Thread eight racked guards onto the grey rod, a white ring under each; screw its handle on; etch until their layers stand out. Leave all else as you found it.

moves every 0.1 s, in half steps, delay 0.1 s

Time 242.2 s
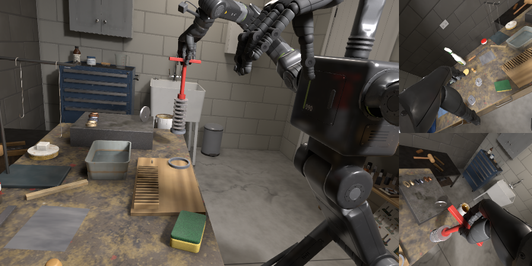C518 R490513503501600500440501580006t516535624i520558626m504553625r488551621l472551609e555466544 L533504353500600500598499518096t515512623i521394624m504394625r487393622l472396602e624467317

R479488618500502502500t498530486i499474487r500498499l500501500
R477488618e521556549
R475488617502504502500e518552541
R475488615e516542532
R472488611e510538522
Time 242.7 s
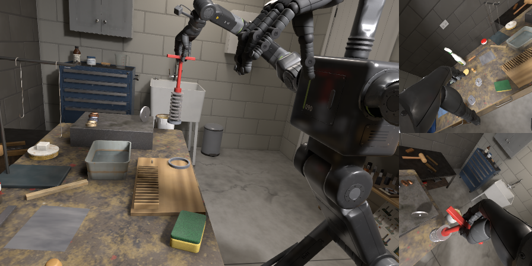C518 R484513533500600500442500581006t515535624i522557626m504554625r488553622l473552609e561480558 L533504354500600500598500518096t515512623i521394624m504394625r487393622l472396602e624467317

R469488607e507532517
R470490601500502500500e504522509
R471488597500502502500e501508504
R474488588e498504500
R476486578502502502500e489506496
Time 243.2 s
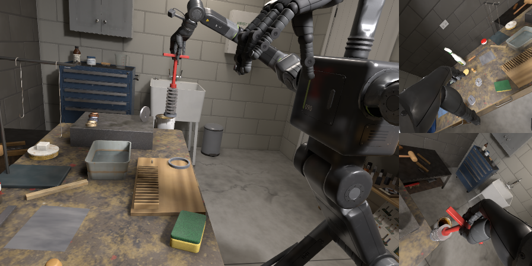C518 R476513560501600500443501582006t515535624i522557626m504554625r488554622l473552609e562487562 L533504354500600500598500518096t515512623i521394624m504394625r487393622l472396602e624467317

R480488565r501495498l500499500
R483488552
R487488539
R491486526
R495488515
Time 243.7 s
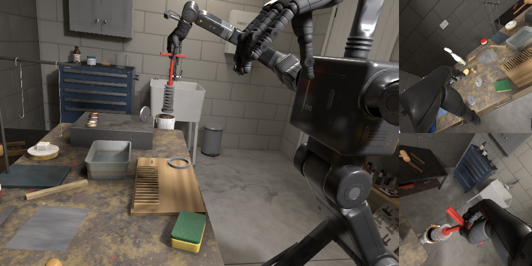C518 R471513576501600500444501583006t515535624i522557626m504554625r488554622l472551609e560488561 L533504354501600500598499518096t515512623i521394624m504394625r487393622l472396602e624467317

R496486509
hold
R502488500
hold
hold
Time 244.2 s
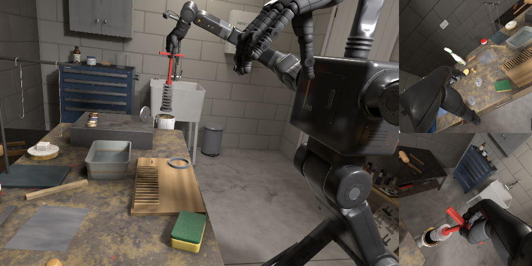C518 R469513579501600500444500583006t515535624i522557626m504554625r488554622l472551609e559488561 L533504354500600500598499518096t515512623i521394624m504394625r487393622l472396602e624467317

R502488498500500502500
hold
hold
hold
Rt500530487i497474487l501500499
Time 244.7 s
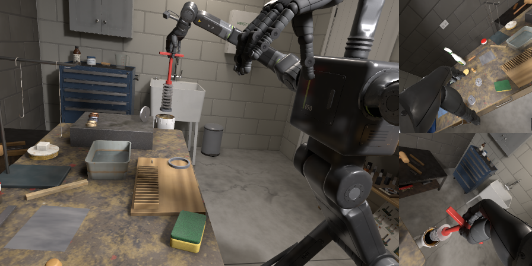C518 R469513579500600500444500583006t515535624i522557626m504554625r488554622l472551609e559488561 L533504354500600500598499518096t515512623i521394624m504394625r487393622l472396602e624467317

hold
hold
hold
hold
hold
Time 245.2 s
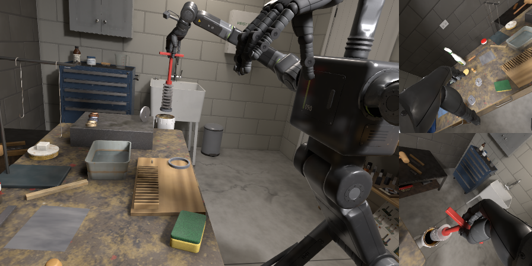C518 R469513579500600500444500583006t515534624i522556626m504554625r488554622l473551609e559488561 L533504354500600500598499518096t515512623i521394624m504394625r487393622l472396602e624467317

hold
hold
hold
hold
hold
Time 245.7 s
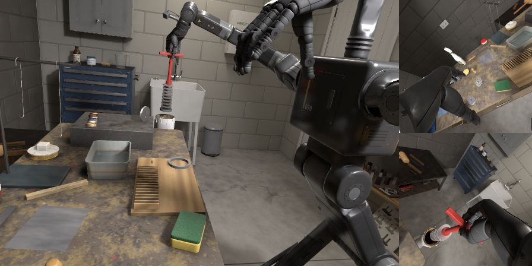C518 R469513579500600500444500583006t515534624i522556625m504554625r488554622l473551609e559488561 L533504354501600500598499518096t515512623i521394624m504394625r487393622l472396602e624467317

Rt501531486i497475486
hold
hold
hold
hold
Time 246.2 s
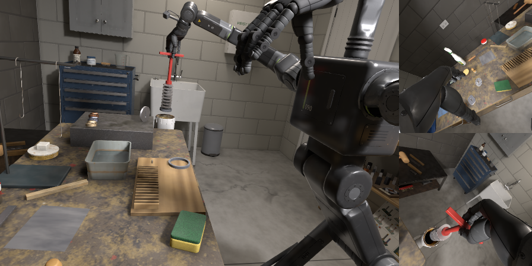C518 R469513579500600500444500583006t515534624i522556625m504553625r488553622l473551609e559488561 L533504354500600500598499518096t515512623i521394624m504394625r487393622l472396602e624467317

hold
R505492495
R505496495
R505500495
R505500493
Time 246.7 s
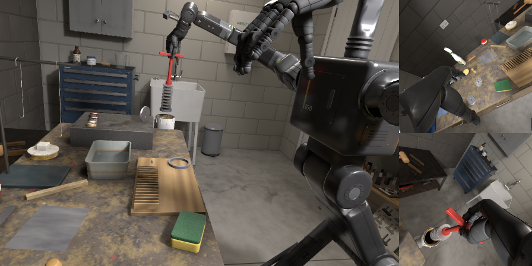C518 R469513579500600500444500583006t515534624i522556625m504554625r488553622l473551609e559488561 L533504354500600500598499518096t515512623i521394624m504394625r487393622l472396602e624467317

R505500493
R505500493
R505502493
R505502493
R505502493t502531486m501495498
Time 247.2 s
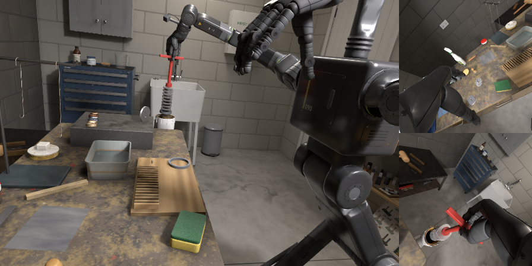C518 R470516579500600500444500583006t515534624i522556625m504554625r488553622l473551609e560490562 L533504354501600500598499518096t515512623i521394624m504394625r487393622l472396602e624467317

R503500493
R503500493
R503500493
R505500495
R504502497
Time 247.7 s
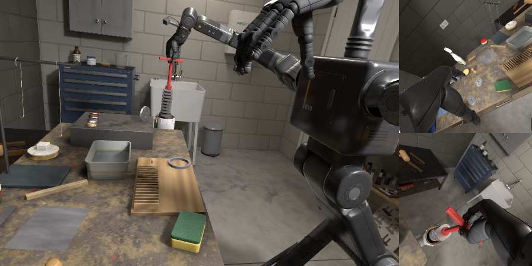C518 R470519578500600500444500583006t515534624i522556625m505554625r488553622l473551608e560491563 L533504354500600500598499518096t515512623i521394624m504394625r487393622l472396602e624467317

R504502497
R504502497
R504500497
R504500497
R504502497
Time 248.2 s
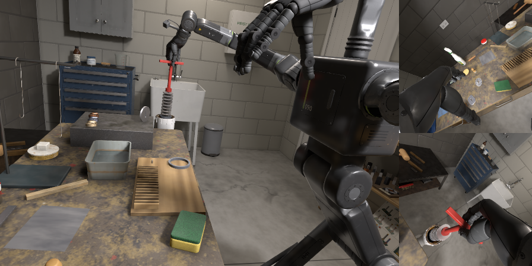C518 R470522578501600500444500583006t515534624i522556625m505554625r488553622l473551608e561493563 L533504354500600500598499518096t515512623i521394624m504394625r487393622l472396602e624467317

R503502495
R503502495
R502500498
R502500498
R504500497
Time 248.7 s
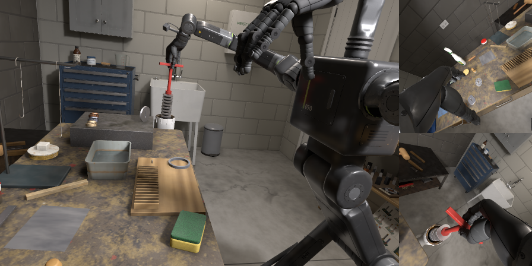C518 R470525577501600500444500583006t515534624i522556625m505554625r488553622l473551608e561494564 L533504354500600500598499518096t515512623i521394624m504394625r487393622l472396602e624467317

R504502497
R504502497
R504502497
R503502495
R504502497
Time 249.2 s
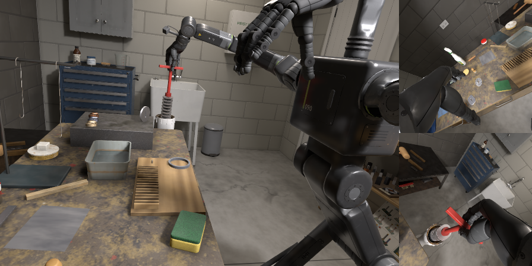C518 R470528578501600500444500583006t515534624i522556625m505554625r488553622l473551608e562495565 L533504354500600500598499518096t515512623i521394624m504394625r487393622l472396602e624467317

R502500498
R502500498
R501500496
R503502495
R504502497
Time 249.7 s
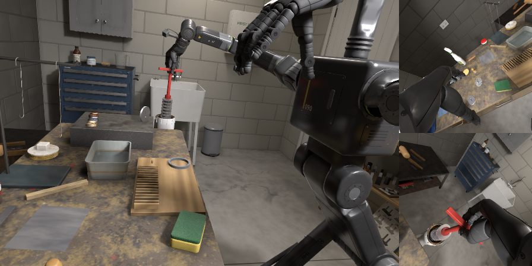C518 R470531578501600500444500583006t515534624i522556625m505554625r488553622l473551608e562496565 L533504354500600500598499518096t515512623i521394624m504394625r487393622l472396602e624467317

R504500497t503531487
R504498497
R504496497
hold
hold
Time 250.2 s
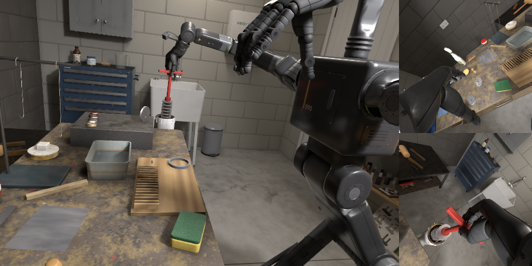C518 R470534578501600500444500583006t516534625i522556625m505554625r488553622l473551608e562497565 L533504354500600500598499518096t515512623i521394624m504394625r487393622l472396602e624467317

hold
hold
hold
R503486495
R505484493
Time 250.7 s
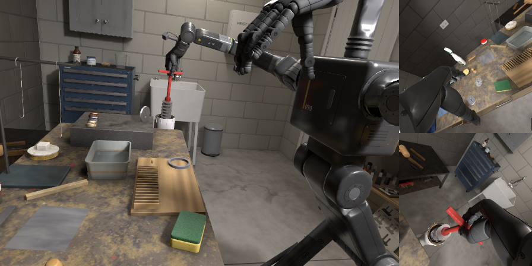C518 R470534578501600500444500583006t516534625i522556625m505554625r488553622l473551608e562497565 L533504354500600500598499518096t515512623i521394624m504394625r487393622l472396602e624467317

hold
hold
hold
hold
hold
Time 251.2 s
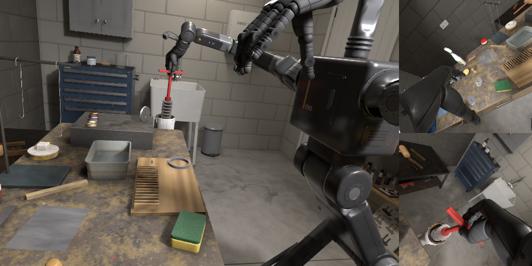C518 R470533577500600500444500583006t516534625i522556625m505553625r488553622l473551608e562497565 L533504354500600500598499518096t515512623i521394624m504394625r487393622l472396602e624467317

R502492498
R502498498
R502508498
R502516498
R502522498
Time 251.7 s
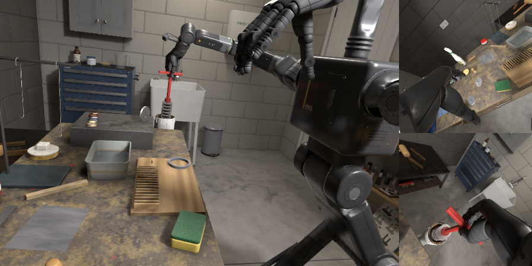C518 R470536577501600500444500583006t516534625i522556625m505553625r488553622l473551608e562498566 L533504354500600500598499518096t515512623i521394624m504394625r487393622l472396602e624467317

R502526498
R500530498
R500530500
R500532500
R502534500
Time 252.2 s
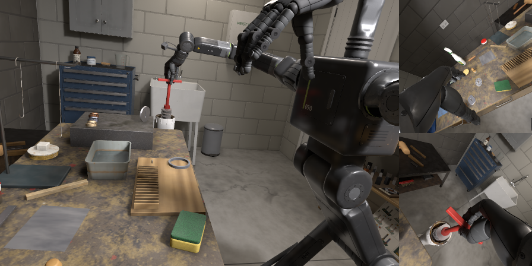C518 R470545578501600500444500583006t516534625i522556625m505554625r488553622l473551608e563500566 L533504354500600500598499518096t515512623i521394624m504394625r487393622l472396602e624467317

R502540498
R504544497
R504550497
R504550497
R502550498e498522502
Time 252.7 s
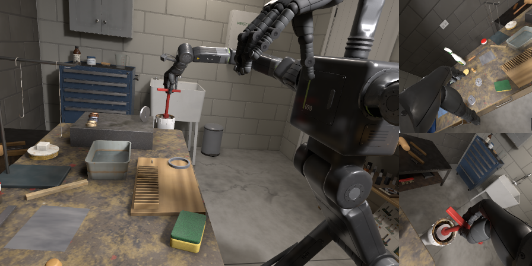C518 R470557578501600500444500583006t516534625i522556625m505554625r488553622l473551608e563503567 L533504354500600500598499518096t515512623i521394624m504394625r487393622l472396602e624467317

R502550498
R502552498
R502552498
R502548498
R502544498
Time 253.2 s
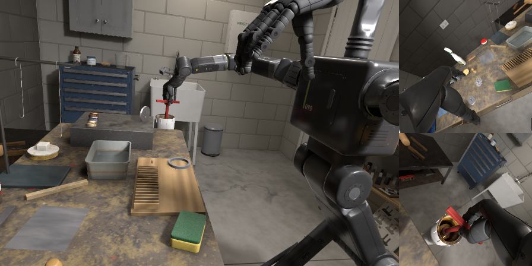C518 R469573578501600500444500583006t516534625i522556625m505554625r488553622l473551608e561508566 L533504354500600500598500518096t515512623i521394624m504394625r487393622l472396602e624467317

R502536498
R502528498
R502516498
R502504498
R504496497
